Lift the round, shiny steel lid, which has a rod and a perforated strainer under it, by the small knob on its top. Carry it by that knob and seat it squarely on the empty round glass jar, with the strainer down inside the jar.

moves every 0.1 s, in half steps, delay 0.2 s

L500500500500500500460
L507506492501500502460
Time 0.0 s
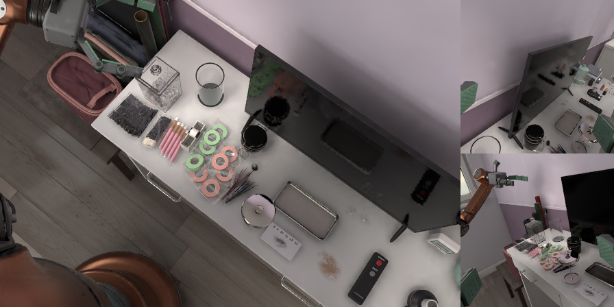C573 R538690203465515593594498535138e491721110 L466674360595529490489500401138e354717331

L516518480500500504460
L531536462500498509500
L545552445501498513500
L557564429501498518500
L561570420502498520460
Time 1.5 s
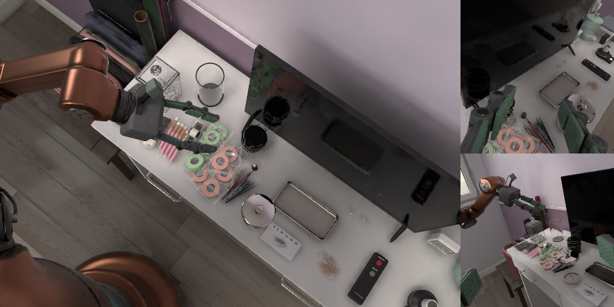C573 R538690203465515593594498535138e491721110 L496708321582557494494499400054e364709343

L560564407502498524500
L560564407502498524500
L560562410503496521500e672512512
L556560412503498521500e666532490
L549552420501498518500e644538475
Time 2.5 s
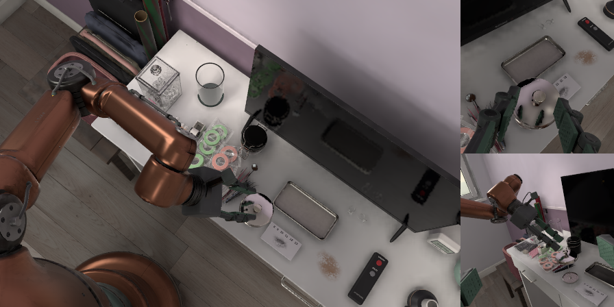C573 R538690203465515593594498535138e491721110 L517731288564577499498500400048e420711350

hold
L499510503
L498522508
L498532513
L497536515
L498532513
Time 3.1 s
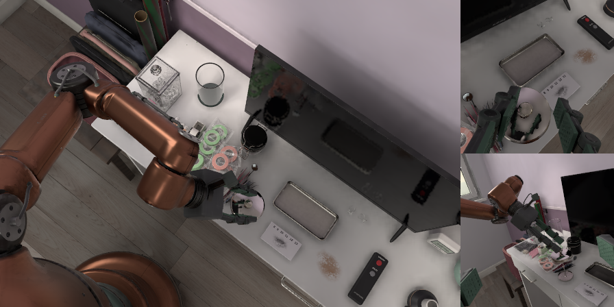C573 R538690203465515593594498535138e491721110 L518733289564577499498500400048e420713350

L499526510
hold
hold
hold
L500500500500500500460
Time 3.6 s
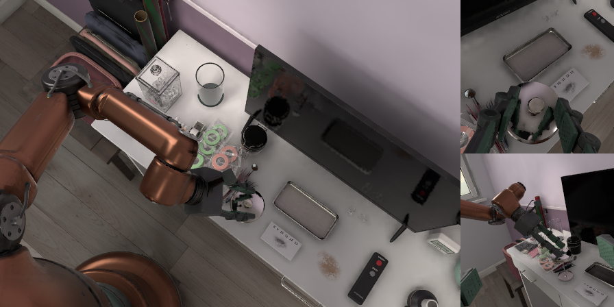C573 R538690203465515593594498535138e491721110 L517738291564577499498500400048e416714350

L500500500500500500460
L500500500500500500460
L500500500500500500461
hold
hold
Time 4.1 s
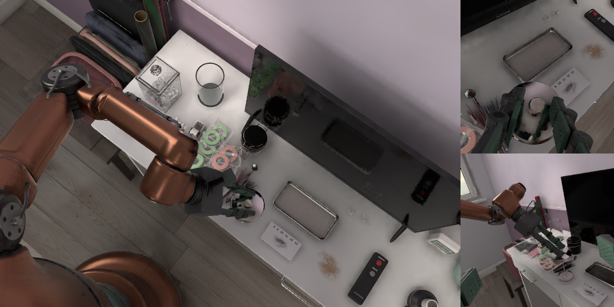C573 R538690203465515593594498535138e491721110 L518739291564577499498500400027e415714350

hold
hold
hold
hold
L498480501500496500500
L498458501500492500500
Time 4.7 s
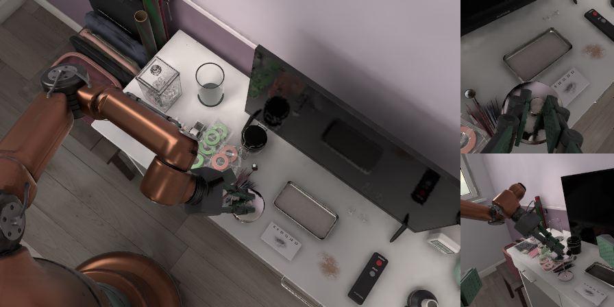C573 R538690203465515593594498535138e491721110 L518739291564577499498500400020e415714350

L500426500500486500500
L500402500500480500500
L499384503500476500500
L496376509500474500500e596416515
L489376522500470500500e577372535
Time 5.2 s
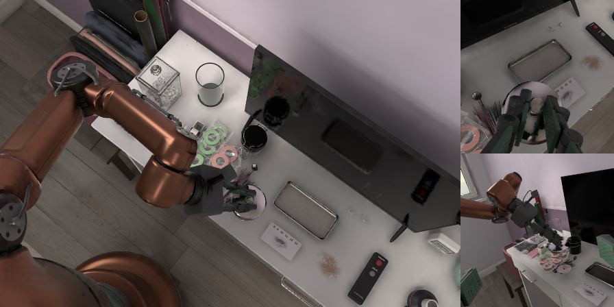C573 R538690203465515593594498535138e491721110 L517727291564577504506500400020e422711350

L481380540500468500500e544336546
L471396562501466502500e497322552
L462414583500466500500e443324550
L454438599500466500500e406350541
L450458608500468500500
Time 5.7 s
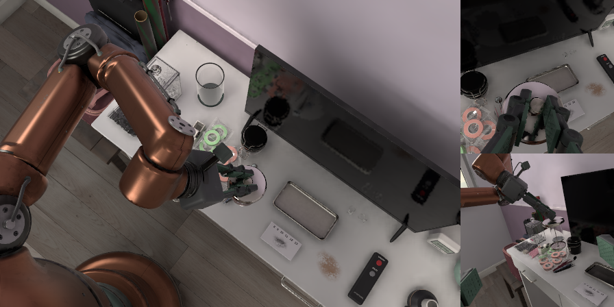C573 R538690203465515593594498535138e491721110 L514703298561577518527500404020e435687357

L450476603500472500500e370390517
L456488593500478500500e377402505
L458494585500480500500e394442499
L458498590503480501500e411512501
L454500599503478501500e427566500
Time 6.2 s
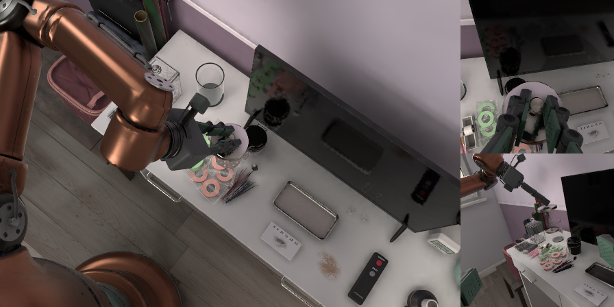C573 R537690203465515593594498535138e490721110 L504696321556577530547499412020e407658363

L449500611503476501500e427586497
L448498609503474501500e434584496
R497500499 L453500593503478501500e445564492
L466502570503482501500
L480502543
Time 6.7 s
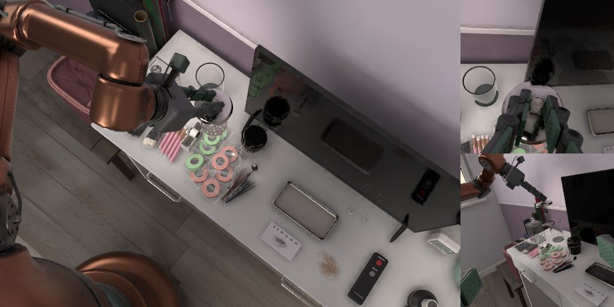C573 R537690203465515593594498535138e490721110 L495696339552577537559500419020e395670362

hold
L496500505500498500500
hold
hold
L500498500
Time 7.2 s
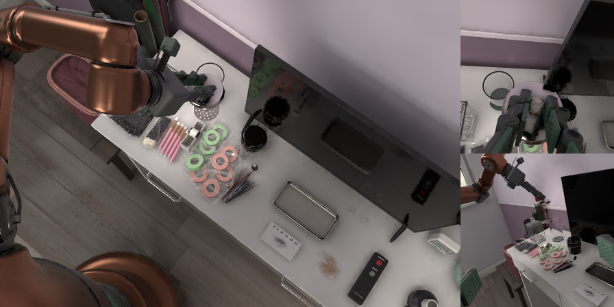C573 R538690203465515593594498535138e490721110 L492696346549577541564500423020e390676361

L499498503
L499498519
L502500540
L503502571
L504502594
L503502604
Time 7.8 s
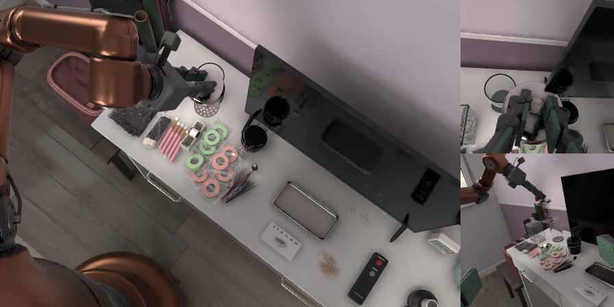C573 R538690203465515593594498535138e490721110 L492696350549577541564500423020e389677361

L503504599
L501510589
L503520576
L501538555
L500552532
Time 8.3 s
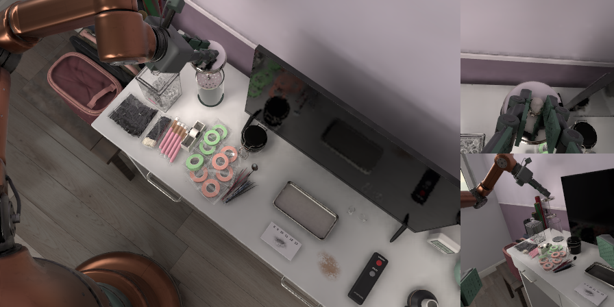C573 R538690203465515593594498535138e490721110 L493698371549577540564500423020e384684359

L500566512
L499572503
L500584500
L500594500
L499598498
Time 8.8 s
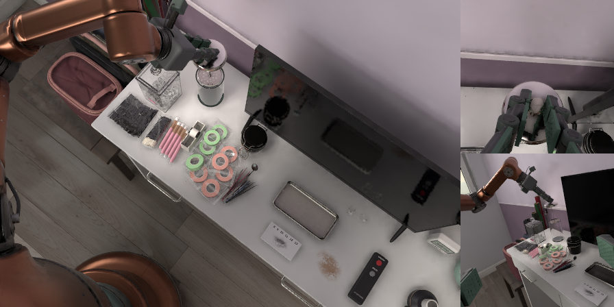C573 R538690203465515593594498535138e490721110 L493711375549577541564500423020e380691356

L499596498
L499580498
L499560498
L499534498
hold
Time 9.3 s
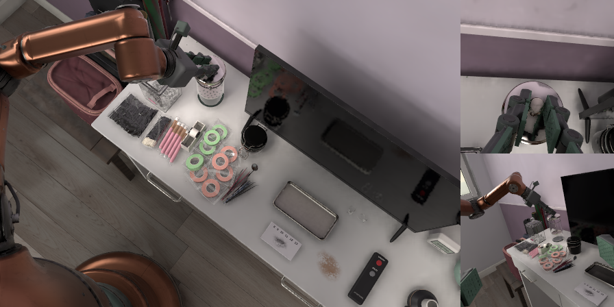C573 R538690203465515593594498535138e490721110 L493729376549577541564500423020e377699353

hold
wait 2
L500502500
L500506500
L500510500
L500512500
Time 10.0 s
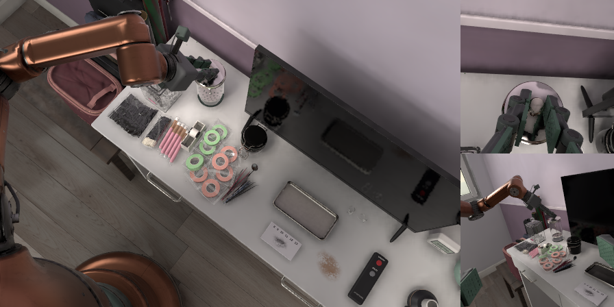C573 R538690203465515593594498535138e490721110 L493732375549577541564500423020e376701352

L499514498
L497514499
L497514499
L500514500
L500512500
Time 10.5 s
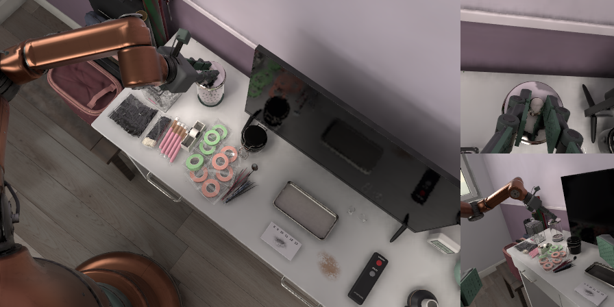C573 R538690203465515593594498535138e490721110 L493735375549577541564500423020e376702351

L500500500
hold
hold
hold
hold
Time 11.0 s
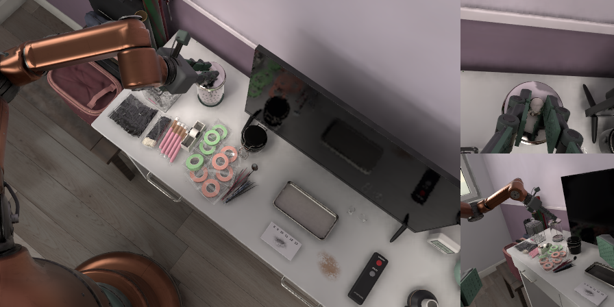C573 R538690203465515593594498535138e490721110 L493735375549577541564500423020e375702351

hold
L500500500500500500529
hold
hold
hold
hold
